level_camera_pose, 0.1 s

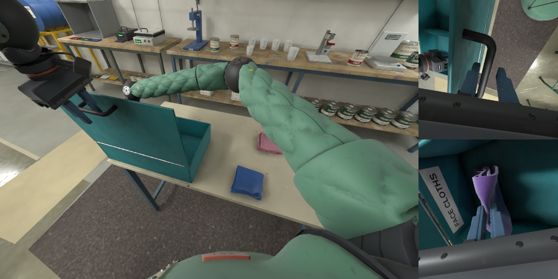R -387 522 542, -15 87 -47, 26 49 83, 9. L -321 242 325, 5 99 16, -30 16 -94, 29. Base. Head -12 46. Camera 628, 0 72 69, 100 0 0
R403631386485587453526549583009 L420561331505599516470516406029 B500500500 E500500

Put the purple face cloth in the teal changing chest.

R405633390486589456527546585005
